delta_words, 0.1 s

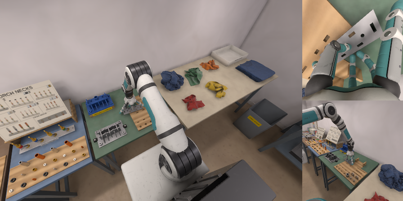R -174 906 638, 0 100 0, -34 0 94, 22, tips 0 -18 146, 109 -35 133, 11 16 146, -11 15 146, -108 -35 133. Base. Camera 1733, 0 79 62, 100 0 0

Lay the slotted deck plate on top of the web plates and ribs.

R left 6 near 3 cw 6 open 1t500498501i504499496m500501501r499500501l496498496 B500500500
